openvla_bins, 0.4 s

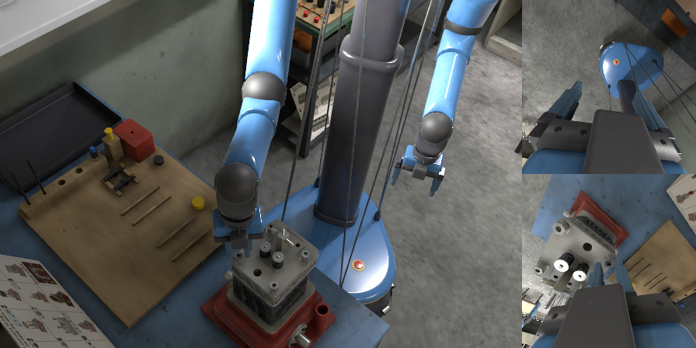R -47 157 1107, -2 63 78, -99 8 -9, 24. L 416 29 1462, -2 63 78, -93 -29 21, 94. Base. Camera 2040, 2 -63 -78

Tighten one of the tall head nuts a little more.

128 135 136 128 149 154 58 128 128 128 128 128 128 255 128 128 128
